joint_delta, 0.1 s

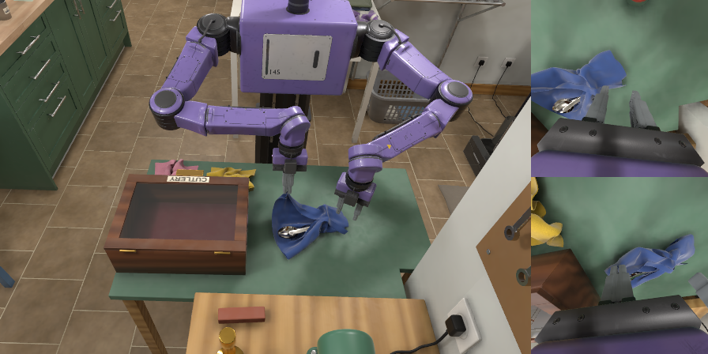R joints 72 27 93 114 -86 -110 123, 426 -17 102, 25 0 -97, 0 100 0, 2. L joints 77 43 92 100 -69 -102 62, 500 155 91, 0 0 -100, 46 89 0, 38. Torso joints 833. Base. Camera 1150 -117 931, -68 3 -73, 0 100 4

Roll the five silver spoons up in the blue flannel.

R500500500500500500500498 L499505504493502499452500 B500500500
